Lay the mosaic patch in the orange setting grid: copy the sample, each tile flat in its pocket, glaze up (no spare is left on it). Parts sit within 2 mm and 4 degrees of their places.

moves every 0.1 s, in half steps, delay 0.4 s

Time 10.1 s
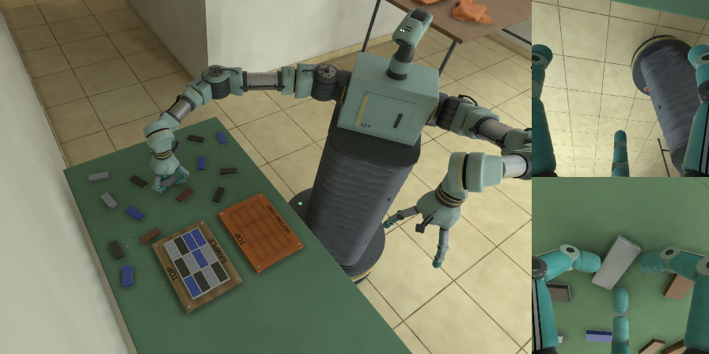C550 R435758454500600500559500419044t500469632i526515632m474515632e475688511 L613691369500600500404500530142t500582647i571459647m429459647e677644398

Rt500497500i496497500m504497500
Ri496497500
Rt500501499i499498499m501498499
Rt500504498i498498498m502498498
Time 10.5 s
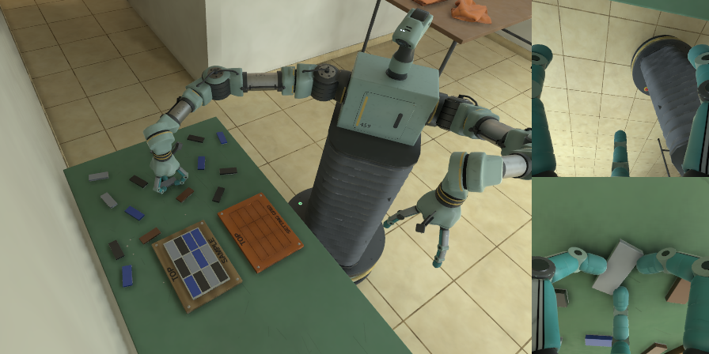C550 R435759454500600500559500419035t500476633i523514633m477514633e475688511 L613691369500600500404500530142t500582647i571459647m429459647e677644398

R503496503
Rt500504498i497498498m503498498
Rt500504499
R503488500
R504480501i499497499
R507468498500498500500
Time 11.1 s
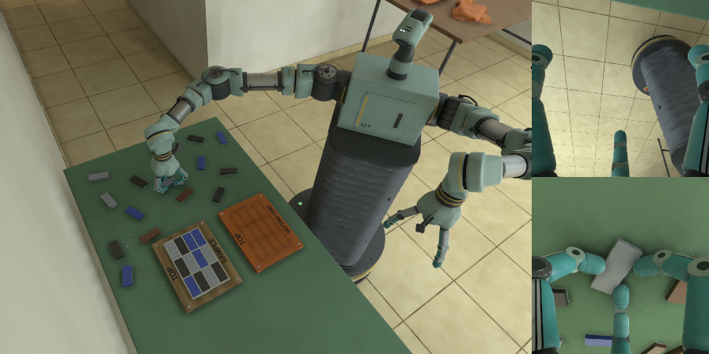C550 R435759454500600500559500419032t500474632i519512632m481512632e475688511 L613691369500600500404500530142t500582647i571459647m429459647e677644398

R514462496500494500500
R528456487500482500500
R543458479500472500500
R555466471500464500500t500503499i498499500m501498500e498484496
